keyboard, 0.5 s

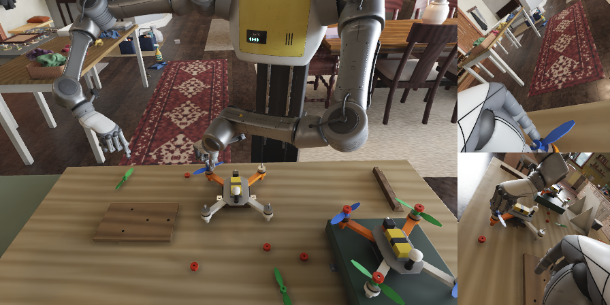R -394 538 752, 1 100 0, 89 -1 -45, 55, tips 11 3 134, 17 102 136, 7 47 81, -11 43 71. L -91 642 792, -2 100 3, 53 3 -85, 5, tips 16 -35 134, 17 -65 136, 7 -48 68, -11 -47 61. Base. Camera 1532, -2 59 80, 100 3 0

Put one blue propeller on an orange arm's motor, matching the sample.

R> a27 f100 w46 q11 x26 thumb 2 15 0 index 0 -18 0 L> r7 s1 z12 thumb -1 8 0 index -1 -7 0 middle 0 0 4 ring 0 2 6
